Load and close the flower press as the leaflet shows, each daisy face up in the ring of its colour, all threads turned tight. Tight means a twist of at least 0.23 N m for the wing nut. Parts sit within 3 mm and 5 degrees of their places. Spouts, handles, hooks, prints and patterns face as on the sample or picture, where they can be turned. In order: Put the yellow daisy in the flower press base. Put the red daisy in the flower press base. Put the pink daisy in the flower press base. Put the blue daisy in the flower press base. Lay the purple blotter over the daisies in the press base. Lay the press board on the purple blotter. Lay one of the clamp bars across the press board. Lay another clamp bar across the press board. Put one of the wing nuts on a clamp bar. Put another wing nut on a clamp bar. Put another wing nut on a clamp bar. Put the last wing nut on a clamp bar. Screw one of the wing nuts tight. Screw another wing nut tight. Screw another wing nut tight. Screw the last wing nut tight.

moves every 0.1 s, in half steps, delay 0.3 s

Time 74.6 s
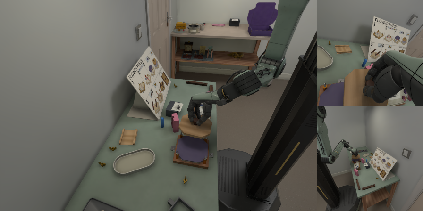C538 R537628387482598488433497574016t520538648i528571650m505576650r484568645e624590439

hold
R500500500
R499502497t504523493m501491497
R488508487500502500500
R478514477503504499500
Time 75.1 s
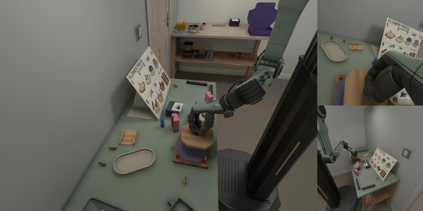C538 R537632381484598485428498569016t520538648i528571650m505576650r484568645e623590439

R478520479
R485524484503502499500
R494528494
R500530500
R502532501
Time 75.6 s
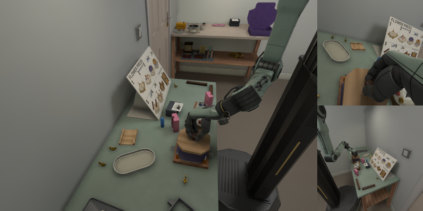C538 R532637377484598488429498571016t521538648i528572650m505575650r484568645e619591433

R500530500
R500526500
R500520500
R500510500
hold
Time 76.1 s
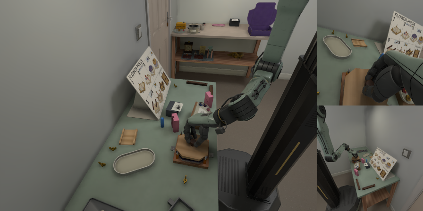C538 R532645377484598488429497571016t521538648i528572650m505575650r484568645e619591433

hold
hold
hold
R502500501
R502498501
R500482500502500501500
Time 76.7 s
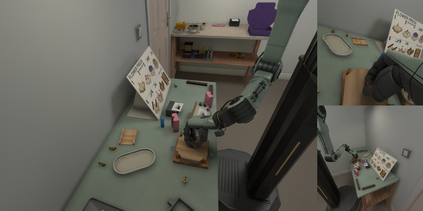C538 R532647377484598488429498571016t521538648i528572650m505575650r484568645e619591433

R500460500
R505444504t502523492i499484495m500491496
R512438513
R520450520
R523470523
R517486517
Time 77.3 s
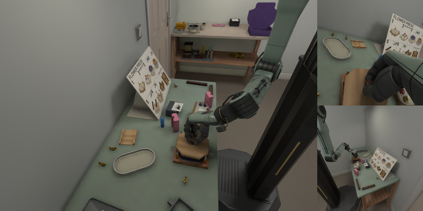C538 R533638377484598488429497571016t521538648i528572650m505575650r484568645e620591434

hold
hold
hold
hold
R489504490500498500500
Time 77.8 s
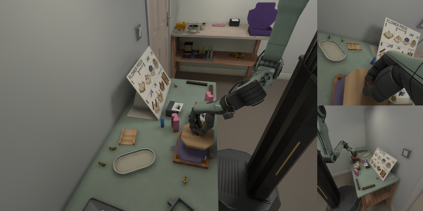C538 R537632381484598488429497571016t521538648i528571650m505575650r484568645e622590437

R476512478500494500500
R474520478
R482526485500496500500
R492530493
R500532500
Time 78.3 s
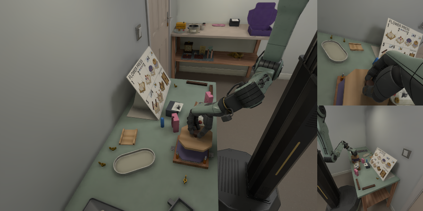C538 R534634378484598488428497569016t521538648i528571650m505575650r484568645e620591434

R504532501
R502530501
R500526500
R500520500t501523492m501491496
R500510500
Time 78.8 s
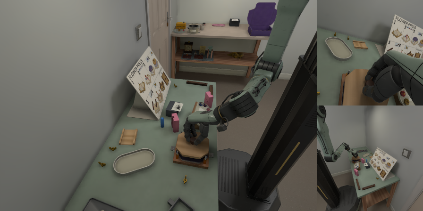C538 R532643377484598488427497568016t521538648i528571651m505575650r484568645e620591434

hold
hold
hold
hold
hold
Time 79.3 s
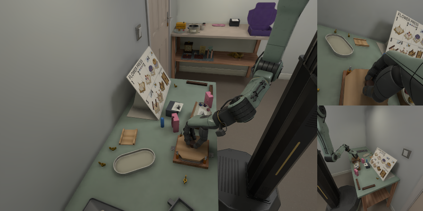C538 R532646377484598488427497568016t520538648i528571650m505575650r484568645e620591434

R500500500t501513496i499491497m501495498
Rt500501500i500499500m500499500
Rt500499500i500501500m500501500r500501500
hold
Rt500500499i500501500m500501500r500502500
Rt500500499i500501500m500501500r500502500
Rt500496500i500504500m500505500r500505500
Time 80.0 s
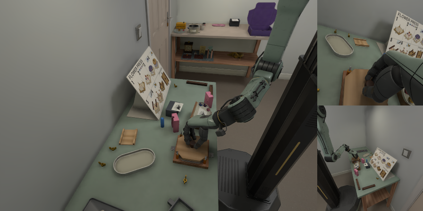C538 R532646377484598488427497568020t520536649i528573651m505577650r484569645e620591434

Rt500492500i500511499m500509499r500511500
Rt500494500i500509499m500506499r500511500
Rt500497500i500505499m500502500r500509500
Rm500498500
Rt500501500
Rm500499500
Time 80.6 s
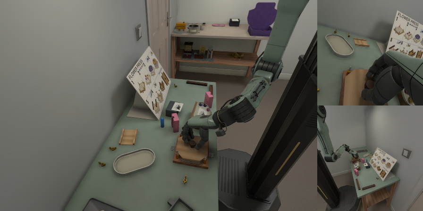C538 R532646377484598488427497568035t520529648i528583650m505584649r484581645e620591434

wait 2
R500474500
R499448508
R490442539500506500500
R480450572501510498500
R475464593503514499500
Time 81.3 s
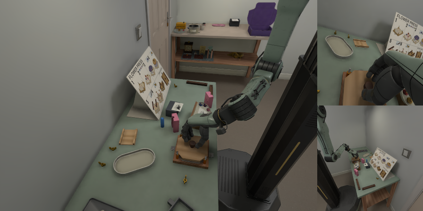C538 R532641377484598488427497568033t520530648i528582650m505583649r484583645e620591434

R473480603503516499500
R472490607503516499500
R472496607503518499500
R472500605504518499500
R471500604504518499500
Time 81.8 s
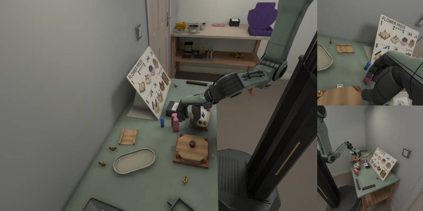C538 R525632402485598490436498576033t520530648i528582650m505582649r484583645e627590436

R470500606503520499500
R472500607503522499500
R478500607504522499500
R487500606505522498500
R497500607503522497500
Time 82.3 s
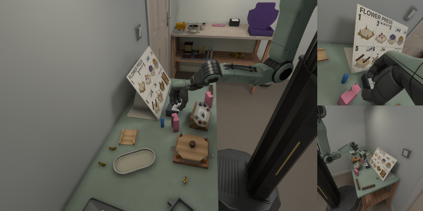C538 R518632431485599493450499587033t520530648i528582650m505582649r484583645e627590431

R507500609503522499500
R520500607503522499500
R534500604503522497500
R547500598503522497500
R556502593503522497500
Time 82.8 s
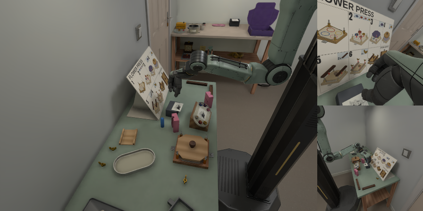C538 R518632460487599497468499595033t520530648i528582650m505582649r484583645e624591427

R564502587503522497500
R572500584503520497500
R575500581504520495500
R575502581502520494500
R575502581501520496500
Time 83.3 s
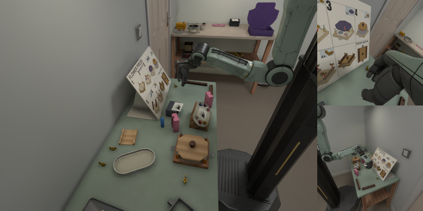C538 R534632485489599500487499599033t520530648i528582650m505582649r484583645e627590423

R575502581503520497500
R575506581501520496500
R575510581501518496500
R574522578501518496500
R566536571501516496500
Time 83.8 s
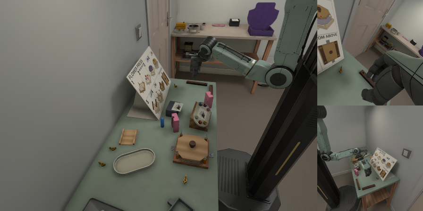C538 R555632507492600501505499600033t520530648i528582650m505582649r484583645e625590419

R542552547501514496500
R518560519503510497500
R505542504503506497500
hold
hold
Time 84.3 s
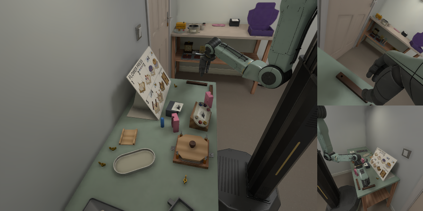C538 R569643522494600502518499598033t520530648i528582650m505582649r484583645e621591420

hold
R493528502t500499500i500501500m500501500r500501500
R488554504
R488560504
R492552504
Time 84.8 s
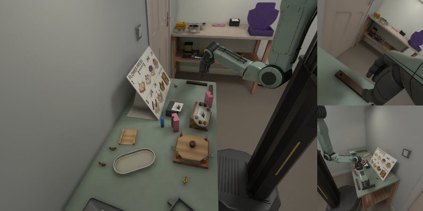C538 R568647522495600503519498598033t520530648i528583650m505583649r483583645e621591421

R496540501
R498528499
R500514500
hold
hold
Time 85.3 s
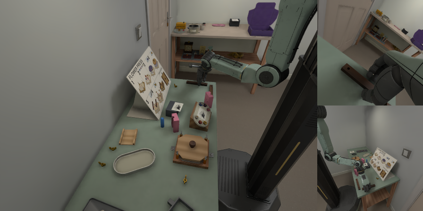C538 R566660523495600503519498598035t520529648i528583650m505583650r483584645e619591423

Rm500499500r500498500
Rt500504500i500496500m500496500r500495500
hold
Rm500496500r500495500
Rt500504500i500496500m500496500r500495500
Rt500504500m500496500r500495500
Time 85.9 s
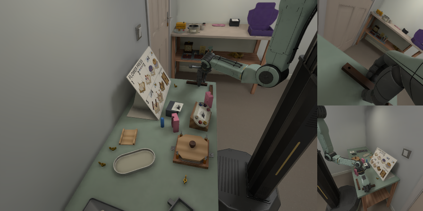C538 R566660523495600503519498598032t519529648i528581650m505580650r483580645e619591423

Rt500505500i500496500m500496500r500495500
Rt500506500i500496500m500496500r500495500
Rt500507500i500496500m500496500r500495500
Rt500507499i500496500m500495500r500495500
Rt500508499i500496500m500495500r500495500
